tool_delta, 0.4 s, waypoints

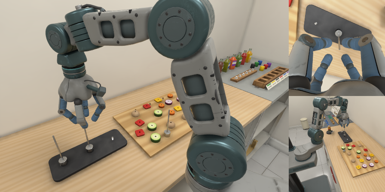R -200 345 429, -3 100 2, -97 -2 -23, 38, tips 0 -28 158, 28 0 158, 0 29 157, -28 0 158. Base. Camera 516, 0 52 86, 100 1 0

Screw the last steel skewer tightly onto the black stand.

R499438489502503469487t500506499i494500498m500496499r506500498 B500500500
